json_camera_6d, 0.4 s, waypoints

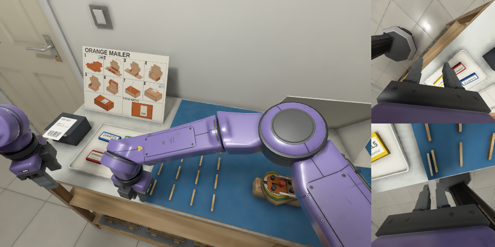R -142 219 560, 0 70 71, 95 21 -21, 18. L -378 149 519, 0 69 72, -31 -68 66, 50. Base. Camera 624, 0 -69 -72
{"right": {"position": [-0.142, 0.219, 0.560], "rotation": [0.298, -0.681, 0.669, 0.955, 0.213, -0.209], "gripper": 0.018}, "left": {"position": [-0.378, 0.149, 0.519], "rotation": [-0.951, 0.222, -0.216, -0.310, -0.684, 0.660], "gripper": 0.050}, "base": [0.000, 0.000, 0.000]}

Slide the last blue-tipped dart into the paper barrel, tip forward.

{"right": {"position": [-0.142, 0.222, 0.564], "rotation": [0.298, -0.682, 0.668, 0.955, 0.216, -0.205], "gripper": 0.018}, "left": {"position": [-0.378, 0.149, 0.519], "rotation": [-0.951, 0.223, -0.216, -0.310, -0.685, 0.660], "gripper": 0.050}, "base": [0.000, 0.000, 0.000]}
